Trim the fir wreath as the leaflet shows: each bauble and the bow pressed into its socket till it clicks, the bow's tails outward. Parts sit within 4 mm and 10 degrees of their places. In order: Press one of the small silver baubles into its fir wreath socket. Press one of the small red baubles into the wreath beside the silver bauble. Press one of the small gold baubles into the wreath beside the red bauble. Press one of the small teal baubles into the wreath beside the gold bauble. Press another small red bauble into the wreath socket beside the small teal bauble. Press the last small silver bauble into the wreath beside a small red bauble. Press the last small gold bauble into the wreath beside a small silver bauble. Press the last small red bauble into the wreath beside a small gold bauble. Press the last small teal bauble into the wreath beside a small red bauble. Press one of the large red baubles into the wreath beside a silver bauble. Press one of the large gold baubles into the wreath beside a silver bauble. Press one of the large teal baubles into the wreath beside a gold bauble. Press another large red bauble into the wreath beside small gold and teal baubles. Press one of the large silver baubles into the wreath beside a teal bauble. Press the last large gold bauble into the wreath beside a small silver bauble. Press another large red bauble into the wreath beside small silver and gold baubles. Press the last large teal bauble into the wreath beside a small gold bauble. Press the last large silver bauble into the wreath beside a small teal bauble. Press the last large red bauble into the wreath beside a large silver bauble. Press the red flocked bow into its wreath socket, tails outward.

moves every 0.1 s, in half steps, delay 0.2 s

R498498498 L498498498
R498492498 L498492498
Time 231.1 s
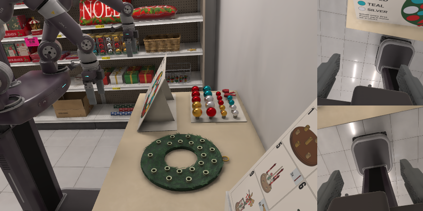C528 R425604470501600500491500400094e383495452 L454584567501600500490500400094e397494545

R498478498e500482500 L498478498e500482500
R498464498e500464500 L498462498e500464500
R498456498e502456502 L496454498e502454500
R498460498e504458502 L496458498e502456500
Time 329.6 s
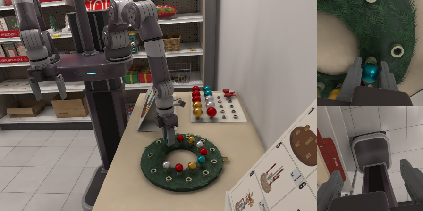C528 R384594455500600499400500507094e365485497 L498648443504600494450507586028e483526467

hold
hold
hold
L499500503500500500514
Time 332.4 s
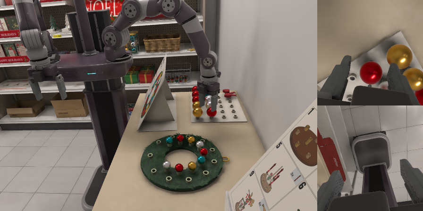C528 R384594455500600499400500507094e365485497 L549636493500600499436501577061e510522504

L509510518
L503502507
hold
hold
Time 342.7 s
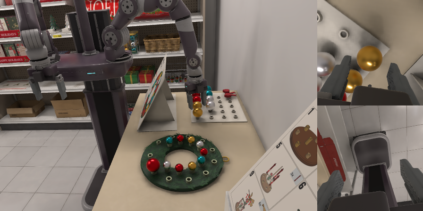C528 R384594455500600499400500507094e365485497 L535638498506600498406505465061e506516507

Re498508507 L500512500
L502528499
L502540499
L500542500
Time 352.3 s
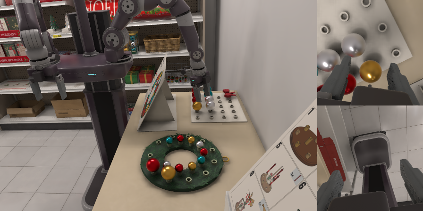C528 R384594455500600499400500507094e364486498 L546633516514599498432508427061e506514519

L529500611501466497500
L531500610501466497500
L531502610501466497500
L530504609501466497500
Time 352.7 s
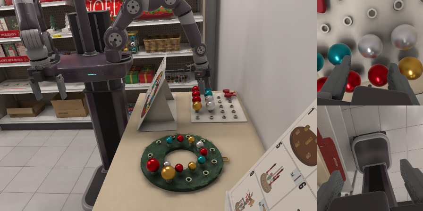C528 R384594455500600499400500507094e364486498 L552633538515599501452508413061e508517533

L526506599501468497500
L525508589501472497500
L518512566501480497500
L511512543501488497500
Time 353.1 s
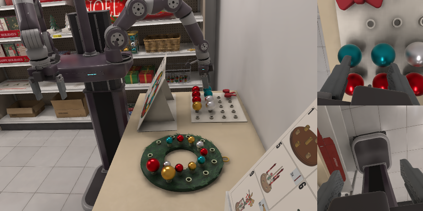C528 R384594455500600499400500507094e364486498 L558635559516599504473508404061e509522544

L504508520502494499500
L500502506
hold
hold
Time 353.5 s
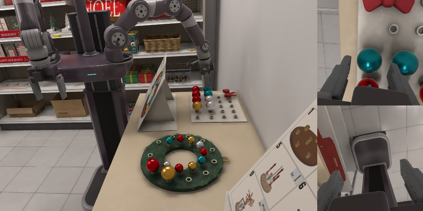C528 R384594455500600499400500507094e364486498 L560637565516599505478509403061e510525547

L498514501
L500530504
L498544505
L499546503
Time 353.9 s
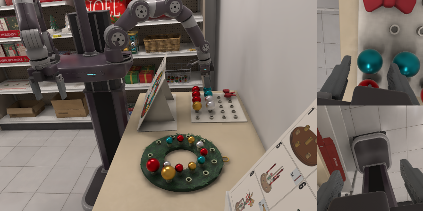C528 R384594455500600499400500507094e364486498 L560640565516599505478509403061e511528548

L497538499
L497524499
hold
hold
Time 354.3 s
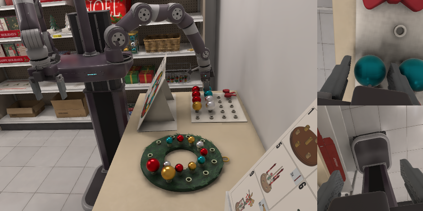C528 R384594455500600499400500507094e364486498 L560648565516599505478509403061e513535549

hold
L497498499500498500460
L497498499500498500460
L499498498500500500460
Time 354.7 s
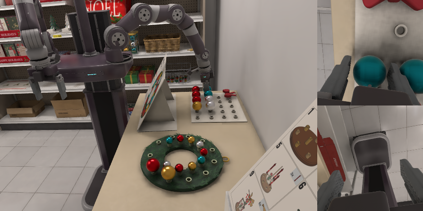C528 R384594455500600499400500507094e364486498 L560648565516599506479509403049e513535549

L500498500500500500490
L498498501499500498490
L498498501499500498490
hold
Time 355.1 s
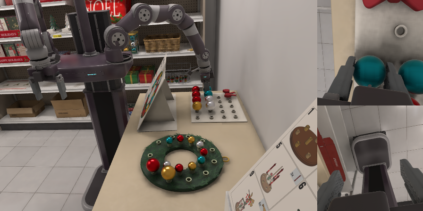C528 R384594455500600499400500507094e364486498 L560648565517598505479509403048e513535549

hold
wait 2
L497482499
L497462497
L495438487500504500500
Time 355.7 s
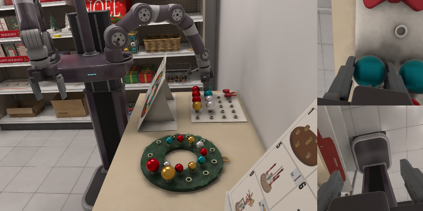C528 R384594455500600499400500507094e364486498 L560647565517598505479509403048e512534549

L492424469501508502500
L485426441501514502500
L480436417500520500500
L476452400498522501500
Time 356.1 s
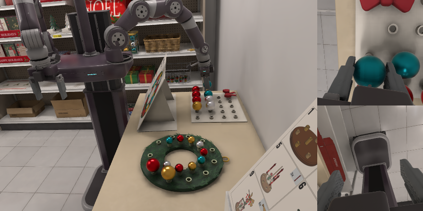C528 R384594455500600499400500507094e364486498 L559635561517598505475509404048e509521544

L474466392499524503500
L475478387499526503500
L473486388498528501500
L472492386498528501500
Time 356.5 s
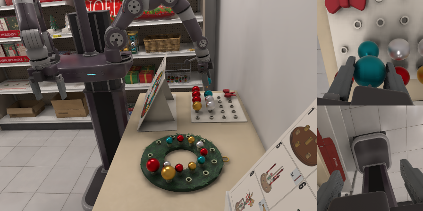C528 R384594455500600499400500507094e364486498 L554626538517598503458510410048e505512531

L472496386498528501500
L472498386498526501500
L472498386496526500500
L472498386496528500500
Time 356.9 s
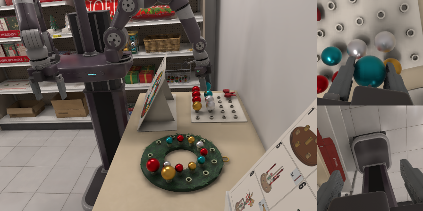C528 R384594455500600499400500507094e364486498 L549625517517598500443510418048e503509518

L471498384498528501500
L470498385498528501500
L470498387498526501500
L470498387496526501500
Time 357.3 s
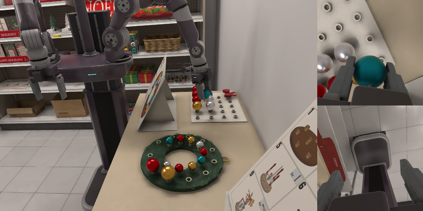C528 R384594455500600499400500507094e364486498 L544625494517598496429509431048e500508505

L470498387496528501500
L469498388498528501500
L469498388498526501500
L469498388497526499500
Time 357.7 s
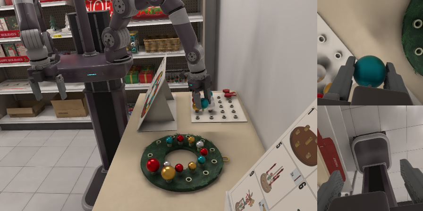C528 R384594455500600499400500507094e364486498 L538625470515599492417508445048e496510492

L469498388497528499500
L467498388498528501500
L465498389498528501500
L463500390498526501500
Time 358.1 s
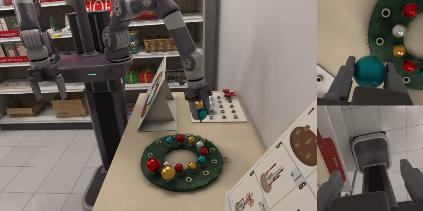C528 R384594455500600499400500507094e364486498 L531625444513599489407508464048e491514480

L463498390498526501500
L465498389497528499500
L463502390497528499500
L462506393499526498500
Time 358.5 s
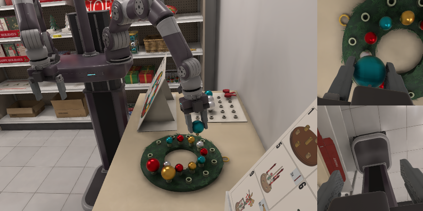C528 R384594455500600499400500507094e364486498 L524625424511599487402508480048e486520469

L460508393499526498500
L464512403497524499500
L468518418497520499500
L478524444497514499500
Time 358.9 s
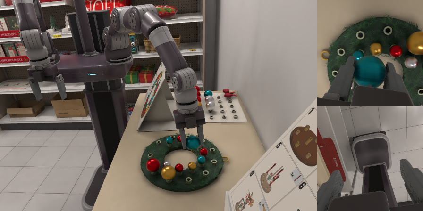C528 R384594455500600499400500507094e364486498 L516627399509599486400509501048e482532458

L486524471497508499500
L494516490
hold
hold
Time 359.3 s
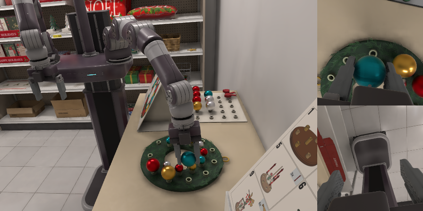C528 R384594455500600499400500507094e364486498 L513631391508598484401509507048e480542454

hold
hold
L498514501
L498530501
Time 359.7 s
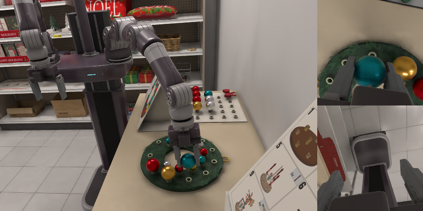C528 R384594455500600499400500507094e364486498 L513632391508598484401510507048e480542454

L497538503
L499536503
L499532503
L497526503
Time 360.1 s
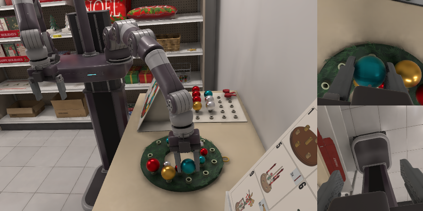C528 R384594455500600499400500507094e364486498 L513639391508598484401510507048e480548454

L497518503
L499516503
L499516503
L499522503
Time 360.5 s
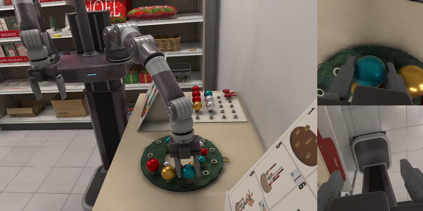C528 R384594455500600499400500507094e364486498 L513643391508598484401510507048e480552454

L499512498
hold
hold
L498502501500500500514
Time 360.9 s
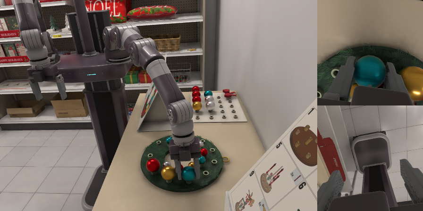C528 R384594455500600499400500507094e364486498 L513646391508598484401509507048e481555454

L498500501500500500509
hold
hold
hold
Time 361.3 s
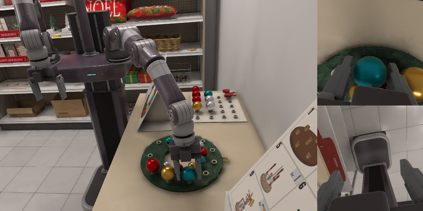C528 R385594454500600499400500507094e364486498 L513646391508598484401509507057e481555454

hold
hold
hold
L499480503
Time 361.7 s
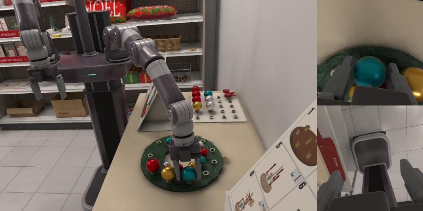C528 R384594455500600499400500507094e364486498 L513646391508598484401509507057e481555454

L500460506500498500500
L508444527500490500500
L519440548498480501500
L529446568499472503500
